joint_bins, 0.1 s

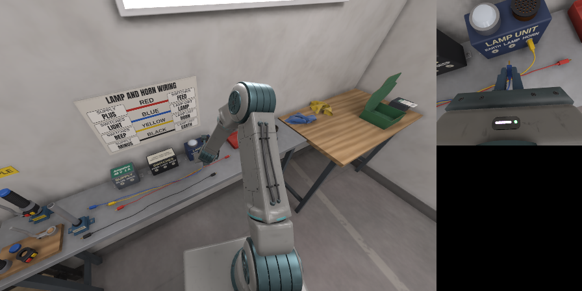R joints 7 44 21 118 35 -22 -38, 621 97 74, 59 7 -80, 9 -100 -2, 11. Torso joints 564. Camera 4 134 779, 70 -14 -70, -20 -98 0

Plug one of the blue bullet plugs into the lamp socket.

137 133 133 123 112 134 123 0 128
